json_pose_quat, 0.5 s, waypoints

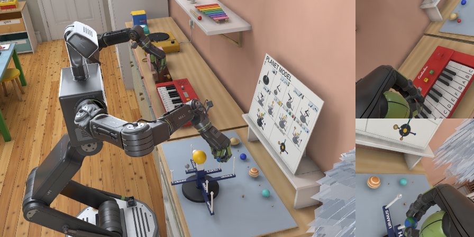R 492 -368 935, 1 0 -100, 71 -71 0, 14, tips 14 31 124, 24 59 125, 6 61 125, -10 43 56, -22 42 51. L 389 313 1015, 0 0 -100, -91 42 0, 0, tips 15 -43 124, 24 -51 125, 5 -51 125, -10 -41 61, -22 -40 55. Base. Camera 134 -1364 1802, 17 82 -54, 97 -23 -5
{"right": {"position": [0.492, -0.368, 0.935], "rotation": [0.000, -0.924, -0.382, -0.003], "gripper": 0.014, "thumb": [0.014, 0.031, 0.124], "index": [0.024, 0.059, 0.125], "middle": [0.006, 0.061, 0.125], "ring": [-0.010, 0.043, 0.056], "little": [-0.022, 0.042, 0.051]}, "left": {"position": [0.389, 0.313, 1.015], "rotation": [0.001, -0.539, 0.842, 0.000], "gripper": 0.000, "thumb": [0.015, -0.043, 0.124], "index": [0.024, -0.051, 0.125], "middle": [0.005, -0.051, 0.125], "ring": [-0.010, -0.041, 0.061], "little": [-0.022, -0.040, 0.055]}, "base": [0.000, 0.000, 0.000]}

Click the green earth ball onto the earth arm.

{"right": {"position": [0.493, -0.369, 0.939], "rotation": [0.002, -0.924, -0.382, -0.001], "gripper": 0.000, "thumb": [0.015, 0.038, 0.122], "index": [0.023, 0.055, 0.125], "middle": [0.006, 0.058, 0.124], "ring": [-0.010, 0.043, 0.055], "little": [-0.021, 0.042, 0.051]}, "left": {"position": [0.390, 0.312, 1.015], "thumb": [0.015, -0.045, 0.123], "index": [0.024, -0.049, 0.125], "middle": [0.006, -0.049, 0.124], "little": [-0.021, -0.040, 0.054]}}
